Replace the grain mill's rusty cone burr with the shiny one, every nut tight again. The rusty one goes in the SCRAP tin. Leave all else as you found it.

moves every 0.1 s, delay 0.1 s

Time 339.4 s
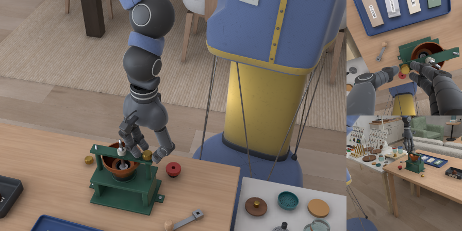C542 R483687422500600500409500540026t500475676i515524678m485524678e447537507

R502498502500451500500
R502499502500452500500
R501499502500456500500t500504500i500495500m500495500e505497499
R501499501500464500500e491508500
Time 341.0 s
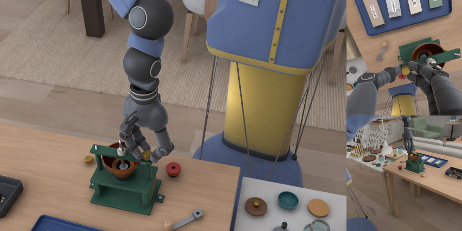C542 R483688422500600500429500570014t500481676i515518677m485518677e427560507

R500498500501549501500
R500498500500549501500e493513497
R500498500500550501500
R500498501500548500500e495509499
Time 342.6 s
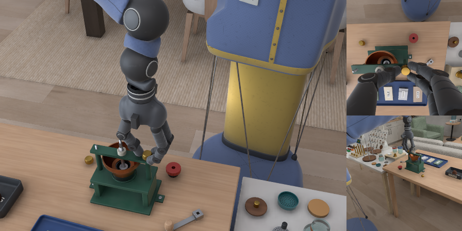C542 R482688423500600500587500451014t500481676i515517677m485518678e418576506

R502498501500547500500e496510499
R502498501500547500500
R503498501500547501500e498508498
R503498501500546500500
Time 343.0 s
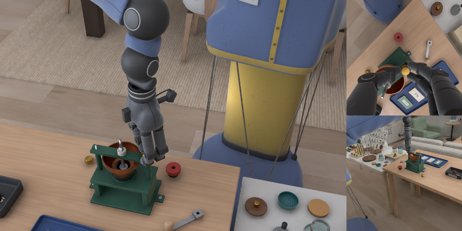C542 R482688423500600500543500410014t500481676i515517677m485518678e417579506

R502498501500544500500e500501500
R501498501500537500500e506485501
R502497501500529500500t500510496m500489496e509476503
R501497501500517500500
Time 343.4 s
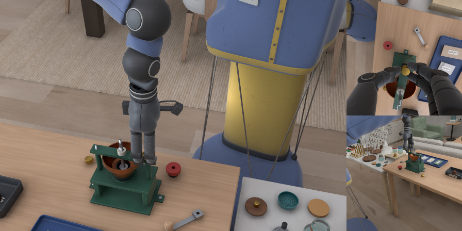C542 R483688423500600500480500402014t500481676i515516677m485520678e419575506

R500498501
hold
hold
R501499501
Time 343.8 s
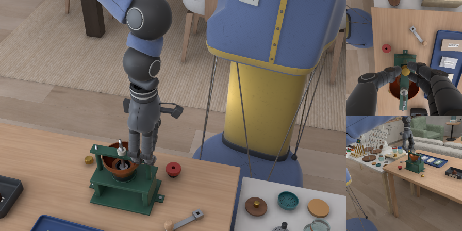C542 R483688423500600500475500403013t500482676i515516677m485520678e419574506

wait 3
R500498501t500506498i500497499m500491497e501498500
Rt500501500i500499500m500498500e503493501
R500498501t500499500i500501500m500501500
Rt500498500i500503500m500502500
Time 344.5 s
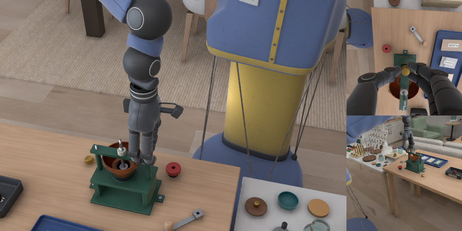C542 R483688423500600500475500403014t500481676i515516677m485520678e420573506

Rt500497500i500503500m500503500
hold
R501497501m500501500
R501489501i500500499
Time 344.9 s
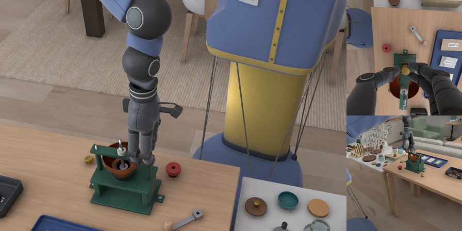C542 R483688423500600500475500403021t500478676i515520678m485523679e420572507

R501480501i500500499e503488505
R501472501i500501500e510473508
R501469501500498500500t500499500i500503501e512469509
R498474503500493500500t500498500
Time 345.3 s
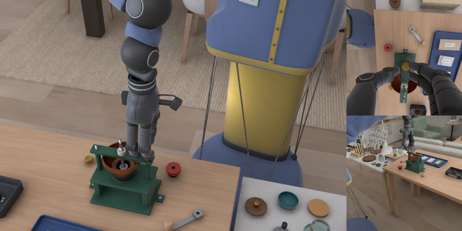C542 R482679423500600500475500403022t500478676i515520677m485523679e423562510

R492482506500485500500
R483490511500473500500i500502500
R476493516500464500500e491492523
R473495519500459500500i500501500e490491526
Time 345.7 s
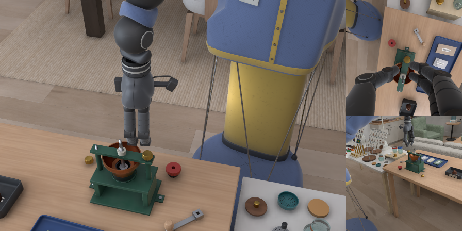C542 R477673427500600500506500400025t500476676i515523678m485523679e421557518

R472497521500457501500e488494526
R472501520500457501500e487498525
R473504518500458500500e485506522
R474506517500459500500e484509521
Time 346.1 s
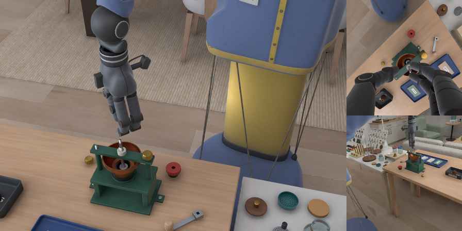C542 R464673435500600500564500423025t500476676i515523678m485523679e415556530

R474510518500458501500e486508519
R475512518500457501500e489506518
R475515518500456501500e490506517
R476518517500456500500e490507516
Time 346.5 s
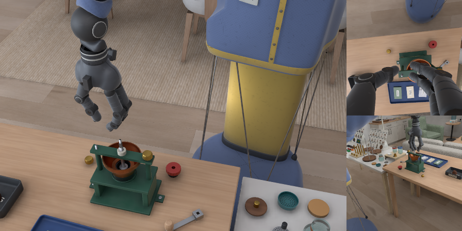C542 R452678442500600500597500476025t500476676i515523678m485523679e410558539

R477519516500456500500e490508515
R476520516500456501500e490508514
R477520516500458501500e487515514
R482518514500462500500e481529514
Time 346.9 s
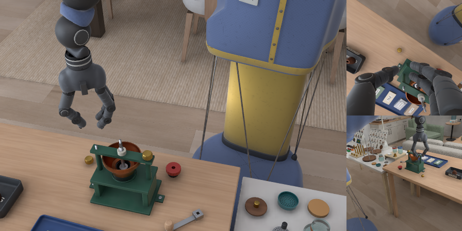C542 R442686448500600500594500533025t500476676i515523678m485523679e406560544

R487518510500470500500e482530510
R491517506500483501500e487523504
R496520503500493501500e488527500
R500528502e488531497
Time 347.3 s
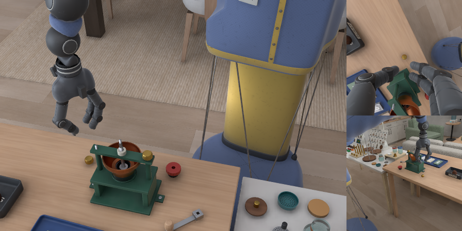C542 R435694453500600500571500570025t500476676i515523678m485523679e400570548

R500535502e491527494
R500536501e494523491
R501532501e491529495
R502523500499500500500e490530500
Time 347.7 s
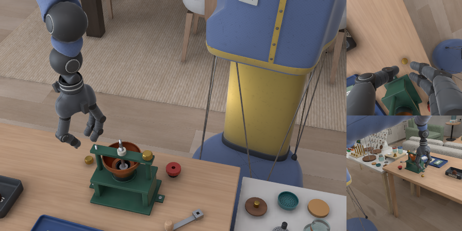C542 R435711453500600501570500571025t500476676i515523678m485523679e395585545

R502514501
R501506501
hold
hold
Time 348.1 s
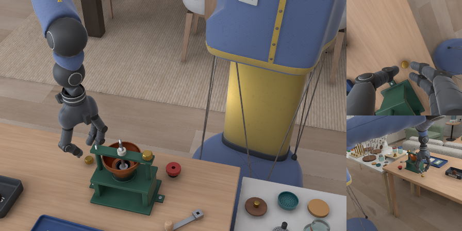C542 R435717454500600500570500571025t500476676i515523678m485523679e394589545

hold
hold
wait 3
R501506500
R501514499
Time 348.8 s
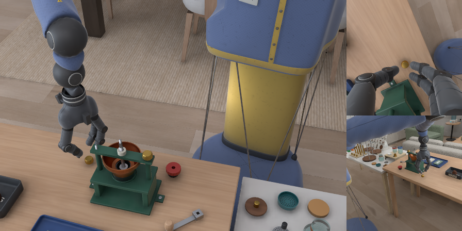C542 R435717453500600500570500571025t500476676i515523678m485523679e394590544

R501518499
R501519500
R501515501
R501511501
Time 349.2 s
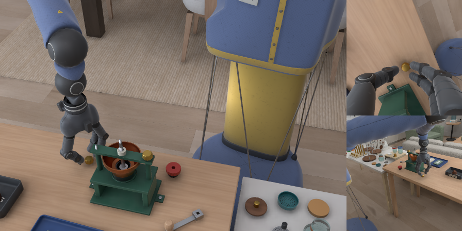C542 R435725453500600500570500571025t500476676i515523678m485523679e394594542

R501505501
hold
hold
Rt500503500i500497500m500495499
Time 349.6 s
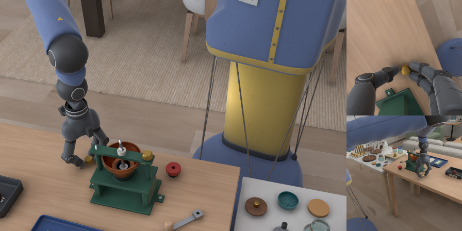C542 R435728453500600500570500571025t500476676i515523678m485523679e393595542

R501499500t500504500i500496500m500494499
Ri500496500
Rt500504500i500496500m500496500
Rt500501500i500499500m500499500
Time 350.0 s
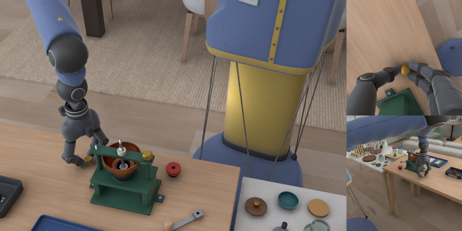C542 R435728453500600500570500571018t500479676i515520678m485519678e393595542

Rt500503499i500498499m500497499
Rt500506497i500496498m500495498
Rt500507497i500495498m500494498
Rt500508497i500494498m500493498
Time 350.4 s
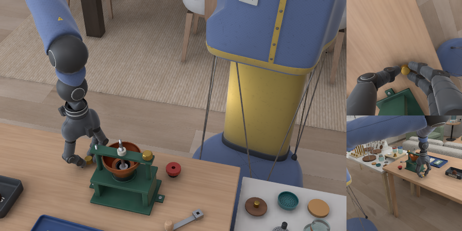C542 R435728453500600500570500571016t500480676i515519678m485518678e393595542

Rt500507498
Rm500494498
hold
hold
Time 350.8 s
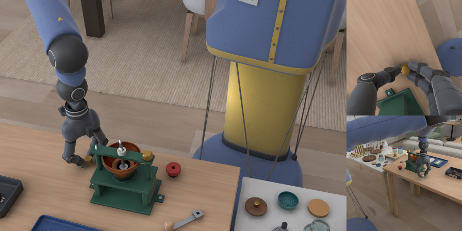C542 R435728453500600500570500571015t500481676i515519677m485517678e393595542

R501487500i500494498
R501474500t500508497m500494498e501487506
R501463500i500493498e502481509
R502457501e503481509
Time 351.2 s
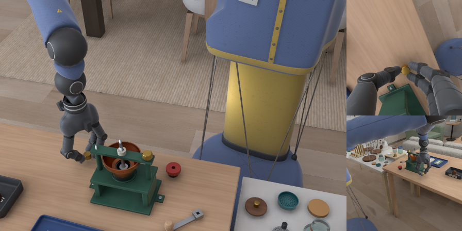C542 R435721453500600500570500571015t500481676i515519677m485517678e394593543

R502454501t500508497m500493498e503482510
R502454500t500509496i500492497m500492497e503481510
R502458498t500510496e504483506
R502464497501498500500i500491497e505485501
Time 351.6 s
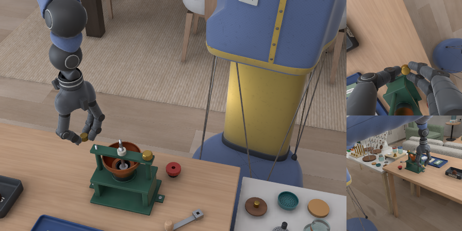C542 R435700453500600499570500571014t500481675i515519677m485517678e395582549

R504475496501492500500e504489498
R505483496500483500500e504492497
R506487494500470500500e506491494
R507485491500459500500e508488491
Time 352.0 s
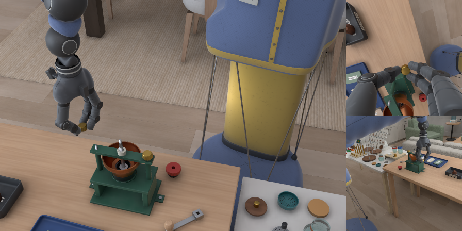C542 R436692451500600500549500587014t500481675i515519677m485517677e398576548

R509483488500453500500e509486488
R511484487500451500500e510486487
R510485487500451500500e510486488
R510485487500451500500e511486488
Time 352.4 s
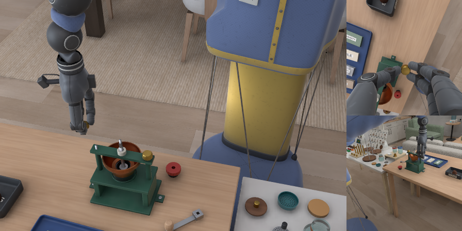C542 R440686446500600500489500599014t500481675i515519677m485517677e401571544

R511485487499451500500e511485489
R511486486499451500500e512486488
R511487486500451500500e513486486
R512489485500450500500e513487485
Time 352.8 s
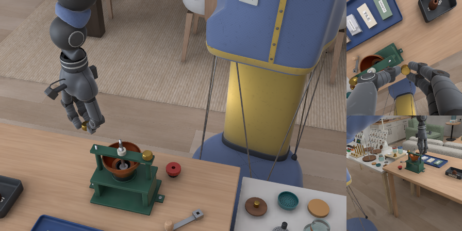C542 R444680439500600500419500558014t500481675i515519677m485517677e408562537

R513489484499451500500e514486486
R512489484499451500500
R510492488500457500500
R508496492500467500500
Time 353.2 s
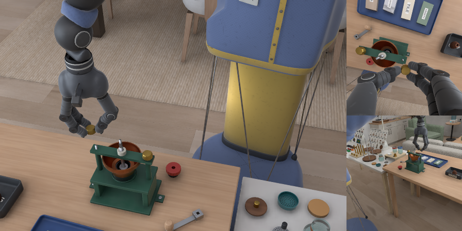C542 R449677432500600500400500491014t500481675i515519677m485517677e415555531

R505503495499480500500
R503512497
R502516499500498500500
R502515500
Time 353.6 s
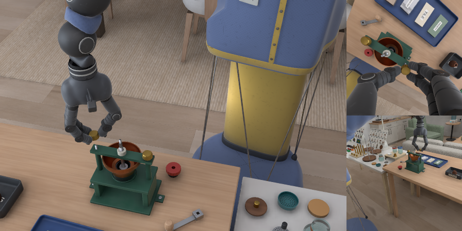C542 R450681431500600500404500473014t500481675i515519677m485517677e415557528

R502509500e494513496
R501503501
hold
hold
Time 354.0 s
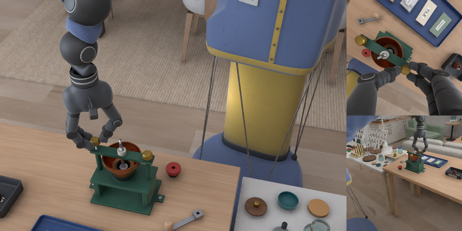C542 R450684431500600500404500473014t500481675i515519677m485517677e414560527

hold
hold
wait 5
R502500500
R502501500
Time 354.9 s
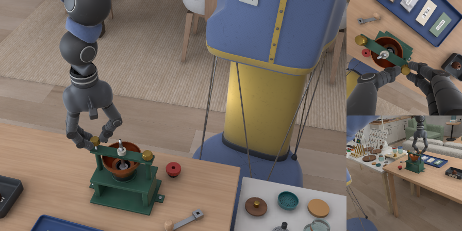C542 R450684431500600500404500473014t500481675i515519677m485517677e414560527

R502502501
R502503501
R501503501
R501503500
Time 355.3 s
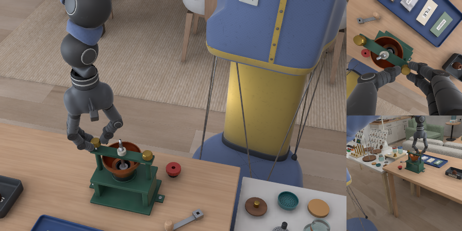C542 R450686431500600500404500473014t500481675i515519677m485516677e414561526

R501502500
R501502501
R502501500
hold
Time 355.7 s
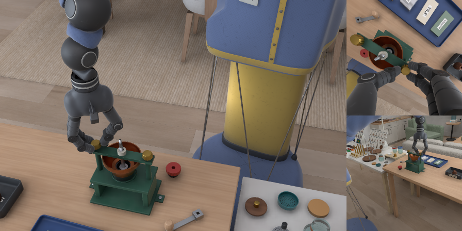C542 R450687431500600500404500473014t500481675i515518677m485516677e413562526

R501498500
hold
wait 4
R502499499500511500500
R502499499500523500500
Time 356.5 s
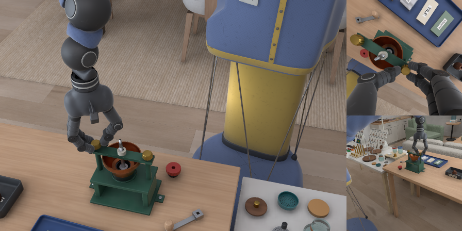C542 R450687431500600500402500479013t500481675i515518677m485517677e413562526

R502499499500535500500
R502499498500545500500e495512497
R501499498500549500500
R501499498500550500500
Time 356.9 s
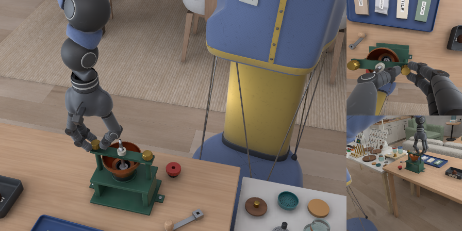C542 R450687430500600500405500531013t500481675i515518677m485517677e412565526

R501499498500550500500e494513498
R501499499500550501500
R501499499500550501500
R500499499500549500500e495512499
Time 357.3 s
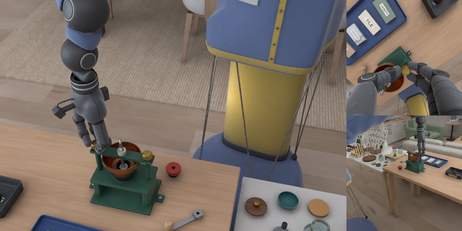C542 R450687430499600500460500592013t500482675i515518677m485517677e409571525

R500499500500549500500
R500499500500550500500
R500499500500550500500e495512500
R500499500500550500500
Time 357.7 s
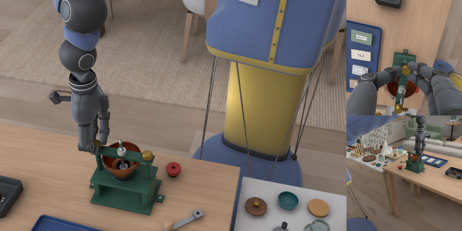C542 R449688429500600500532500595013t500482675i515518677m485517677e407575526

R500499501500550500500e496510500
R500499501500550500500
R501499501500549501500
R501499501500548501500e496510500
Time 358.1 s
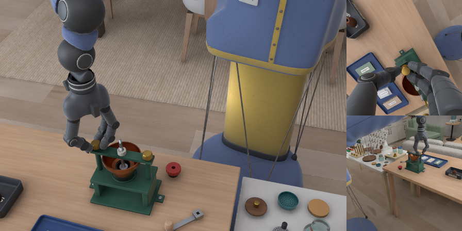C542 R448688430500600500588500548013t500482675i515518677m485517677e405579526

R501499501500547500500
R502498502500548500500e496509501
R502499502500547500500
R502499501500546500500e501497500
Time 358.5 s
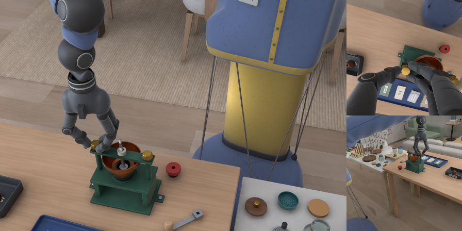C542 R448688430500600500598500479013t500481675i515518677m485516677e403583526

R502499501500546500500e503492500
R503499501500546500500
R503499501500546500500e497507501
R503499501500546500500
